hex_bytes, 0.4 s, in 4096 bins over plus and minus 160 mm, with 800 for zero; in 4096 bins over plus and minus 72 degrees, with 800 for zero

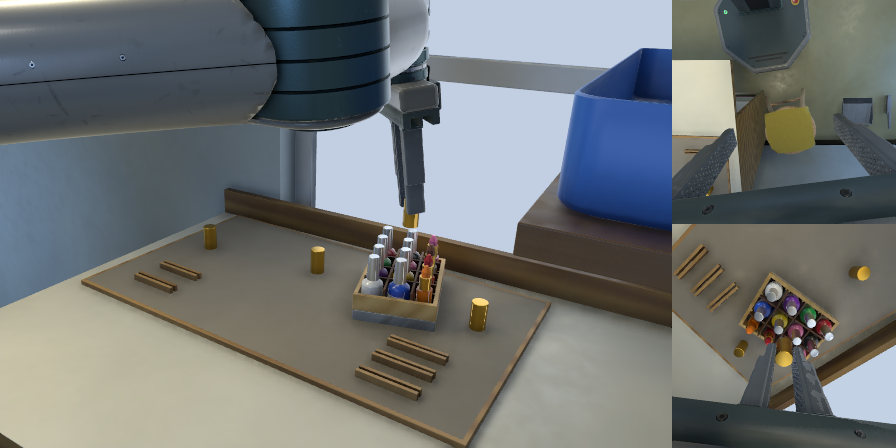R 112 253 745, 15 99 4, -21 -1 98, 21. L -623 93 757, 0 100 0, -93 0 38, 128. Base. Camera 419, 1 36 93, 100 -3 0

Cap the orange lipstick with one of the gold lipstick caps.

7F85F7951800800800FFF8057FF7FE800800800000800800800
